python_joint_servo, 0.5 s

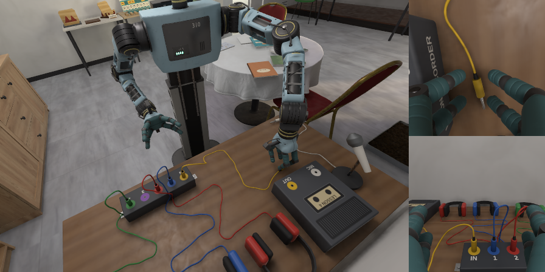R joints -50 18 -2 134 36 10 65, 397 -219 191, 99 16 3, 16 -99 0, 112, tips 19 -66 131, 19 66 131, -19 66 131, -19 -66 131. L joints 87 20 -120 57 104 -58 36, 596 172 58, 8 -3 -100, -100 -3 -8, 25, tips 19 20 131, 19 -21 131, -19 -21 131, -19 21 131. Torso joints 732. Base. Camera 943 -217 661, -70 20 -69, 35 93 -9
right.servo_j([-0.880, 0.310, -0.027, 2.347, 0.620, 0.178, 1.133])
right.gripper.move(0.112)
right.move_thumb(0.019, -0.066, 0.131)
right.move_index(0.019, 0.066, 0.131)
right.move_middle(-0.019, 0.066, 0.131)
right.move_ring(-0.019, -0.066, 0.131)
left.servo_j([1.516, 0.354, -2.090, 0.996, 1.813, -1.012, 0.636])
left.gripper.move(0.025)
left.move_thumb(0.019, 0.020, 0.131)
left.move_index(0.019, -0.021, 0.131)
left.move_middle(-0.019, -0.021, 0.131)
left.move_ring(-0.019, 0.021, 0.131)
torso.move(0.732)
base.move(0.000, 0.000, 0.000)

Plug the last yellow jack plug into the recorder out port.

right.move_thumb(0.019, -0.065, 0.131)
right.move_index(0.019, 0.067, 0.131)
left.servo_j([1.553, 0.381, -2.138, 1.099, 1.716, -0.932, 0.996])
left.move_thumb(0.019, 0.021, 0.131)
